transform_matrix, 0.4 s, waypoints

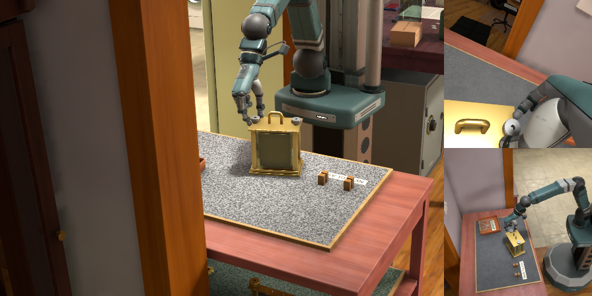R 633 187 161, -7 25 -97, 99 -8 -9, 18, tips 14 23 124, 15 70 126, 7 44 65. Base. Camera 2008 1217 897, -69 -58 -43, -62 78 -5
matrix: 0.101 0.992 -0.072 0.633 0.966 -0.080 0.247 0.187 0.240 -0.094 -0.966 0.161; gripper: 0.018; thumb: 0.014 0.023 0.124; index: 0.015 0.070 0.126; middle: 0.007 0.044 0.065
base: 0.000 0.000 0.000

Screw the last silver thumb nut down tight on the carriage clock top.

matrix: -0.397 0.916 -0.067 0.632 0.916 0.390 -0.099 0.190 -0.064 -0.101 -0.993 0.162; gripper: 0.016; thumb: 0.015 0.025 0.124; index: 0.015 0.069 0.125; middle: 0.006 0.043 0.072
base: 0.000 0.000 -0.001
